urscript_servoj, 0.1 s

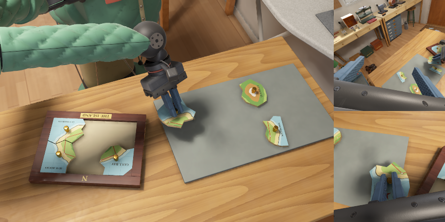R joints 129 45 -120 136 -107 68 86, 629 -130 96, 55 3 -84, 12 -99 4, 12. L joints 91 57 -44 110 -81 71 -18, 717 247 461, 58 -67 -46, -81 -42 -40, 110. Torso joints 482. Camera 1066 -466 913, -46 32 -83, 57 82 0
servoj([2.2527, 0.7864, -2.0898, 2.3770, -1.8638, 1.1820, 1.5037]) # right
rq_move(226) # right
servoj([1.5895, 0.9983, -0.7725, 1.9247, -1.4132, 1.2399, -0.3080]) # left
rq_move(0) # left
set_torso([0.482])

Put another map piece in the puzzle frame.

servoj([2.2799, 0.7942, -2.1143, 2.4034, -1.8580, 1.3002, 1.6909]) # right
rq_move(255) # right
